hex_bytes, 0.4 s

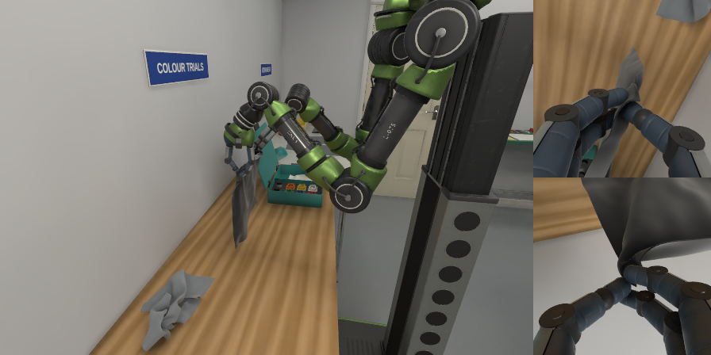R -32 294 1019, -65 75 -4, -16 -19 -97, 0, tips 0 -1 142, 12 10 144, -12 1 145. L -80 308 790, 0 100 4, -100 0 3, 0, tips 0 6 146, 12 -3 147, -12 -5 148. Base. Camera 1494, 0 38 92, 100 0 0

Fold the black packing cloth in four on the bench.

8097DB80C8267D085DFFF8008008008008008008008008007F780F7B57FC832813FFF800800800800800800800800800800800800
